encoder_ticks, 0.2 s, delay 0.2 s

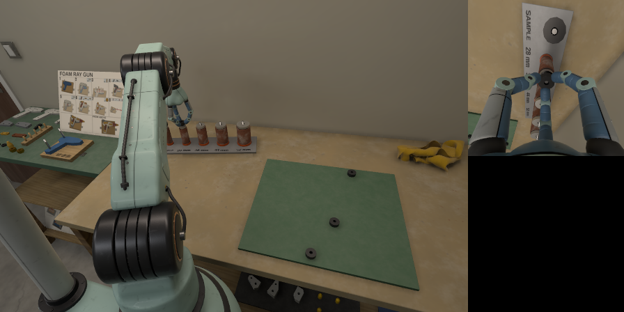R joints -25 55 47 -3 72 37, 608 283 125, 0 0 -100, 98 -19 0, 20, tips 0 -18 146, 17 9 146, -16 8 146. Torso joints 300. Base. Camera -204 -253 664, 73 29 -62, 30 -95 -9
1765,2676,2586,2014,2867,2465,20,0,-18,146,17,9,146,-16,8,146,300,0,0,2048

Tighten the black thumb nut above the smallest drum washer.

1764,2675,2588,2012,2860,3035,6,0,-3,139,-2,-2,135,4,0,136,300,0,0,2048
